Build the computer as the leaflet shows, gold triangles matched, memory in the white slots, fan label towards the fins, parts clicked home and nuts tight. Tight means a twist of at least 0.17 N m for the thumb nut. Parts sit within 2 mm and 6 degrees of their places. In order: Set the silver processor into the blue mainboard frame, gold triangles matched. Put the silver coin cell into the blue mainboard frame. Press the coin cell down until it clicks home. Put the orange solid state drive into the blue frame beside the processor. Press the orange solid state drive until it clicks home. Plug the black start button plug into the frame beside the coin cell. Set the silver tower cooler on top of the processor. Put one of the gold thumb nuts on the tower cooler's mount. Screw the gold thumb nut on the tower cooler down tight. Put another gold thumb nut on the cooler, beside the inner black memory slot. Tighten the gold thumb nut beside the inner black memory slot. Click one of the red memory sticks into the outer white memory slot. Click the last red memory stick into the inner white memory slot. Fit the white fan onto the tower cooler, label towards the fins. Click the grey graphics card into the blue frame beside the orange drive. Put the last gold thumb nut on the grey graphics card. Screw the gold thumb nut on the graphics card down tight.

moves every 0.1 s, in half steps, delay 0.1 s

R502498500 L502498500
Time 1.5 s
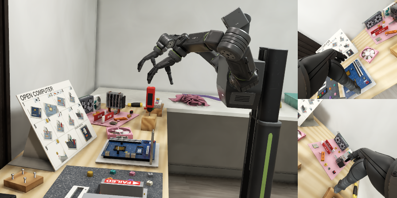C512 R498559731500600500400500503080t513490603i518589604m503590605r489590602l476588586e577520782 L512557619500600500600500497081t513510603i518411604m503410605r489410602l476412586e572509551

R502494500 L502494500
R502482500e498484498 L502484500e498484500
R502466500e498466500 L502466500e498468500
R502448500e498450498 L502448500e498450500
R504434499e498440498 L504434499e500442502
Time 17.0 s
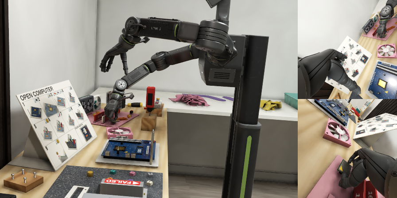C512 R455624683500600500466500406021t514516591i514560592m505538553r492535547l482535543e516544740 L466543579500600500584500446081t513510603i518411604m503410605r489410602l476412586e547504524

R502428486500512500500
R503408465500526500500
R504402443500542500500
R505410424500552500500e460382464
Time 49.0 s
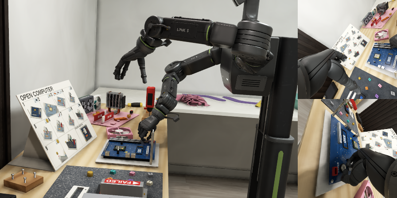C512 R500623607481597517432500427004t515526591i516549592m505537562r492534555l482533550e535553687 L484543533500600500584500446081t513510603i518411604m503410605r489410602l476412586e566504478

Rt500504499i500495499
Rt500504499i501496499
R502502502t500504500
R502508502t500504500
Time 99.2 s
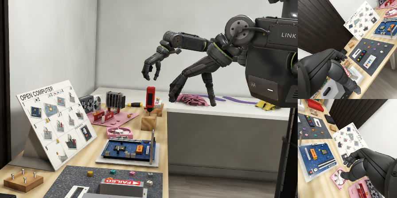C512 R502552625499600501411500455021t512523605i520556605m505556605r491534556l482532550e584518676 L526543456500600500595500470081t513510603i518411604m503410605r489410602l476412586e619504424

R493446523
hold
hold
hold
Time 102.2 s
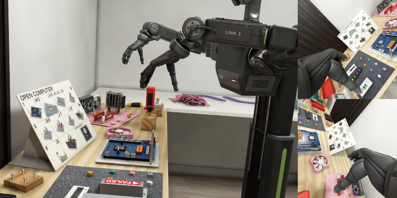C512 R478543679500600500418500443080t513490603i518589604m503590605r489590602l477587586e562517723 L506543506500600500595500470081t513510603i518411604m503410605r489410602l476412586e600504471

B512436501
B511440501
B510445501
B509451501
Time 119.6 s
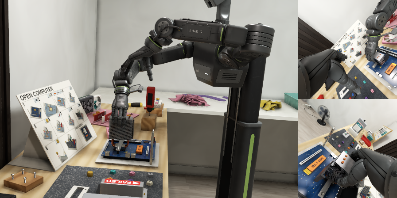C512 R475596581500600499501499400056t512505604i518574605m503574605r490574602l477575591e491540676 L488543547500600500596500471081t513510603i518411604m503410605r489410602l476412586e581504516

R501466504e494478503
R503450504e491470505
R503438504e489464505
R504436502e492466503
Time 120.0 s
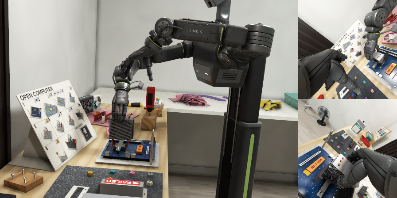C512 R475591581500600499501499400056t512505604i518574605m503574605r490574602l477575591e490538676 L488543547500600500596500471081t513510603i518411604m503410605r489410602l476412586e581504516

R502450502
hold
R502486502
hold
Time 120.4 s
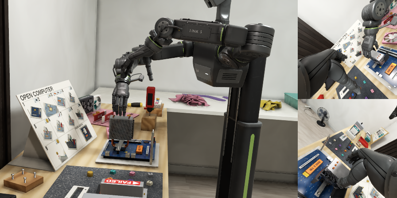C512 R475584581500600499501499400056t512505604i518574605m503574605r490574602l477575591e489533677 L488543547500600500596500471081t513510603i518411604m503410605r489410602l476412586e581504516

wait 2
Rl500499500
Rt500499500i499502500m500496499r500499500
Rt501494500i498507500m500482492r500487497l500494502
Rt501489500i496512500m501469477r501467482l503475499
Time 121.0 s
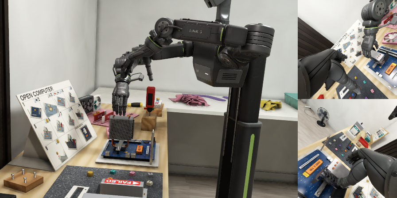C512 R475584581500600499501499400056t512504605i518575606m503571605r490573602l477574591e489533677 L488543547500600500596500471081t513510603i518411604m503410605r489410602l476412586e581504516

Rt501486499i496513498m501469466r501464465l506458482
Rm501481467r501475458l505464462
Rt500495499l502483462
Rr501498490l499500477
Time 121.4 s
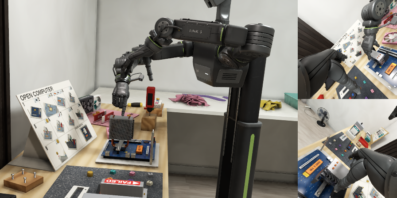C512 R475584581500600499501499400060t513490604i513588604m504537568r491534563l483530566e489533677 L488543547500600500596500471081t513510603i518411604m503410605r489410602l476412586e581504516

Rm501500496r501500498l500502491
Rr500500498l500501497
Rl501500498
Rr500500498
hold
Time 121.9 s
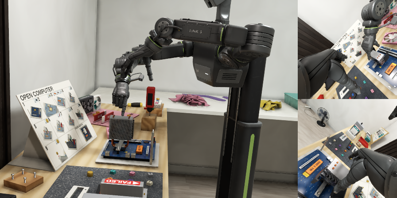C512 R475584581500600499501499400061t513490603i513589604m506537562r491534556l482533551e489533677 L488543547500600500596500471081t513510603i518411604m503410605r489410602l476412586e581504516

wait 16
R495486524500508500500t500507501i500492501
R486474547500518500500t500512501i500486501
R471470587500538500500t500515501i500483501
R457472620500554500500t499512500i499486500
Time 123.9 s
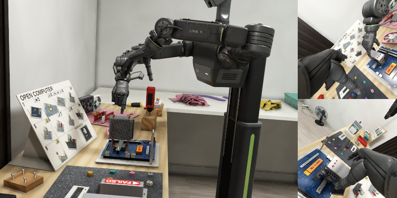C512 R474582584500600499495499400047t513498605i513579605m506537562r492534556l482533550e488532680 L488543547500600500596500471081t513510603i518411604m503410605r489410602l476412586e581504516

R449482645498564500500t499512500i499487501e491472634
R446490654498566500500t500512500i500494500
R446496658500564500500t500505500i500495500
R446502656500562498500t500503500
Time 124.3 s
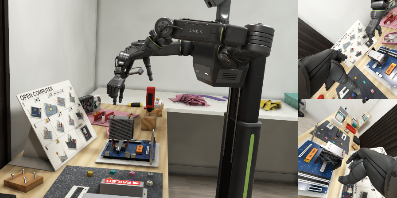C512 R466579606499600498463498407026t512513605i513565605m506537562r492534556l482533550e486528699 L488543547500600500596500471081t513510603i518411604m503410605r489410602l476412586e581504516

R444504658500560498500t500502500i500498500
R444508658500560498500t501504500i501495500e534498611
R444510658502558498500t502520496i503480495m500500498r500500498l500500498e539494606
R444514658502558500500t500505499i500496499m499500500r500500499l500500499
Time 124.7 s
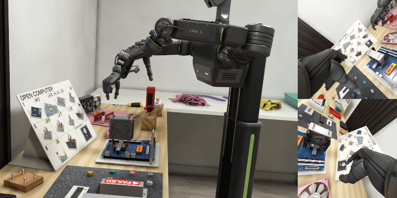C512 R457580630500600498435498424020t513516605i513561605m506537562r492534556l482533550e490528719 L488543547500600500596500471081t513510603i518411604m503410605r489410602l476412586e581505516

R444514658502558500500t500497500i499505501m500500501
R444518658502556500500r500500501l500500501
R444518658502558498500i499507501
R444520656500556500500e546500564
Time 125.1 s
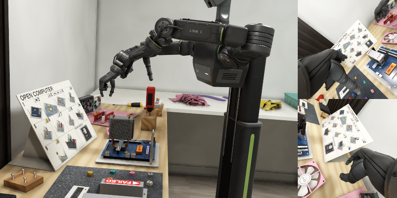C512 R448583655499600499415499448019t513517604i513561605m506537562r492534555l482533550e498528735 L488543547500600500596500471081t513510603i518411604m503410605r489410602l476412586e581505516

R444522656500558500500e543498556
R446524656500558500500e538496547
R446528654502558500500
R446530654502560500500
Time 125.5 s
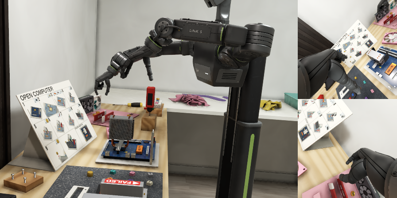C512 R439586679500600499403499477021t513516604i513563605m506537563r492534556l482533550e505528745 L488543547500600500596500471081t513510603i518411604m503410605r489410602l476412586e581504516

R446536653502562500500
R447538651500564500500
R453542635500562500500
R459544614500558500500
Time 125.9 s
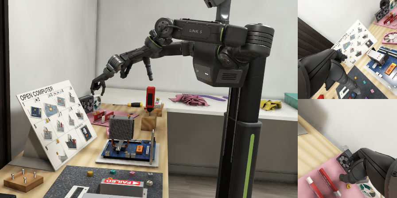C512 R430592703500600499400500510021t513516604i513563605m506537563r492534556l482533550e509529749 L488543547500600500596500471081t513510603i518411604m503410605r489410602l476412586e581505516

R471546583502542500500
R481542556502526500500e490512487
R490530529
R496516514502506500500
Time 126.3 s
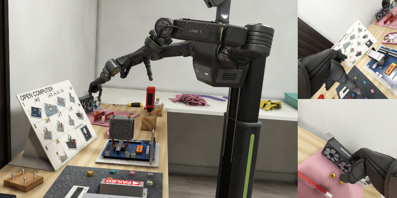C512 R425599716500600499405500532021t513516604i513563605m506537563r492534556l482533550e509532748 L488543547500600500596500471081t513510603i518411604m503410605r489410602l476412586e581505516

hold
hold
R502498500
hold
hold
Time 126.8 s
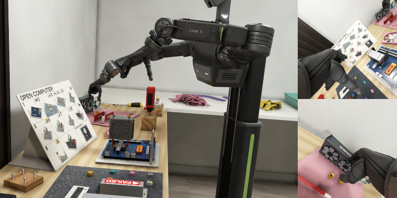C512 R425601717500600500406500534021t513516604i513563605m506537563r492534556l482533550e508532747 L488543547500600500596500471081t513510603i518411604m503410605r489410602l476412586e581505516

hold
hold
R502498498
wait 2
R504512499
R508526499
R508546499
R508560499
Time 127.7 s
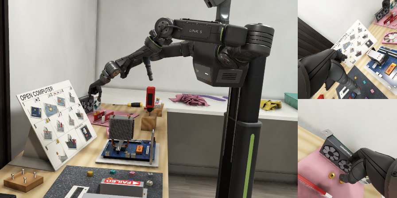C512 R425602717500600500406500534021t513516604i513563605m506537563r492534556l482533550e508532747 L488543547500600500596500471081t513510603i518411604m503410605r489410602l476412586e581505516

R506572499
R504574501
R502572500
R502566500
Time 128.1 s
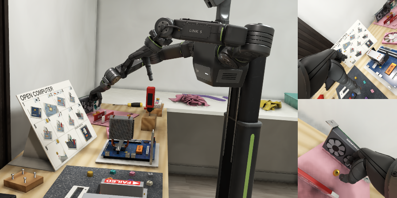C512 R426612717500600500406500534021t513516604i513563605m506537563r492534556l482533550e507537745 L488543547500600500596500471081t513510603i518411604m503410605r489410602l476412586e581505516

R502558500
R502546500
R502534500e492512483
R502522500
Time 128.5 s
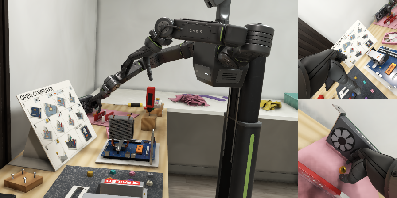C512 R426622717500600500406500534021t513516604i513563605m506537563r492534556l482533550e506542741 L488543547500600500596500471081t513510603i518411604m503410605r489410602l476412586e581505516

hold
hold
hold
hold
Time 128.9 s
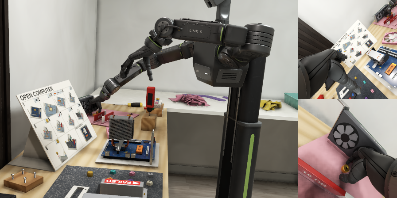C512 R426625717500600500406500534021t513516604i513563605m506537563r492534556l482533550e506542740 L488543547500600500596500471081t513510603i518411604m503410605r489410602l476412586e581504516

Rt500503500i500498500
Rt500505500i500496500
Ri500496500
Rt500504500i500496500
Rt500504500i500496500
Ri500496500
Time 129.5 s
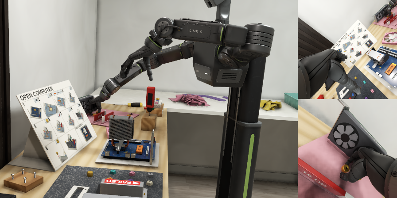C512 R426625717500600500406500534014t513521604i513559605m506537563r492534556l482533550e505542740 L488543547500600500596500471081t513510603i518411604m503410605r489410602l476412586e581504516

Rt499503500i500496500
Rt499503500i500495500
Rt500499500i500499500
Rt501505499i501495499m500500499r500500499
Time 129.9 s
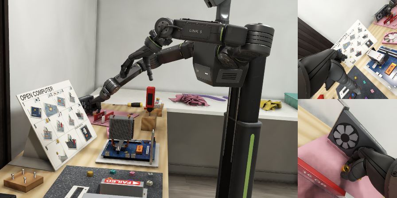C512 R426625717500600500406500534010t512523604i513555605m506537563r492534556l482533550e505542740 L488543547500600500596500471081t513510603i518411604m503410605r489410602l476412586e581504516

Rt502511497i502490497m500500497r500500498l500500498
Rt502515495i502486495r500500497l501500498
Rm500500497
Rt501515496i502486496m500500497r500500498l501500498
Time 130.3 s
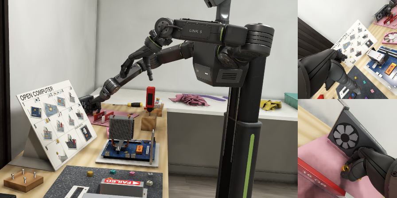C512 R426625717500600500406500534008t513525604i513554605m506537560r492534554l482533549e506542740 L488543547500600500596500471081t513510603i518411604m503410605r489410602l476412586e581504516

Ri502486496r500500498
Rm500500497r500500498l500500498
Rt501514496r500500498l500500498
hold
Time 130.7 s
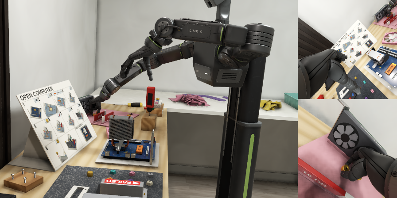C512 R426625717500600500406500534008t513525604i513554605m506537557r492533551l483533546e506542740 L488543547500600500596500471081t513510603i518411604m503410605r489410602l476412586e581504516

Rm500500498r500500498l500500498
hold
R502494500
R502486500m500501498r500501499l500501499
R502476500
R502466500
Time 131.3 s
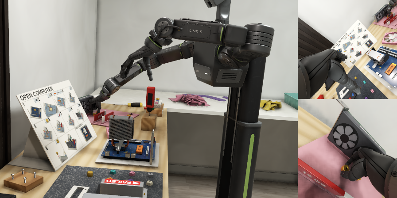C512 R426624717500600500406500534008t513525604i513554605m506538554r492534549l482533544e506542740 L488543547500600500596500471081t513510603i518411604m503410605r489410602l476412586e581504516

R502448500
R502426500i503485495r499501499l500501499
R504394501
R502366500
